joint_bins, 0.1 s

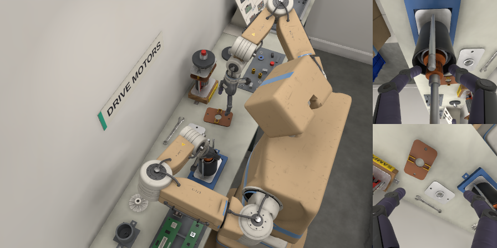R joints 128 44 -125 135 -60 5 51, 326 -255 190, 13 11 -99, -59 81 0, 100, tips 0 -59 146, 0 58 147. L joints 101 8 -105 114 -52 -3 16, 294 -19 145, 0 -39 -92, 100 1 -1, 45, tips 0 32 146, 0 -30 147. Torso joints 488. Base. Camera 22 613 1388, 28 -49 -83, -89 -44 -4

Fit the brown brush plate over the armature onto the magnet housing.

106 135 130 125 130 102 133 182 128 134 129 128 117 129 134 129 132 131 125 133 132 93 128 128 128 128 128 128 127 128 128 128
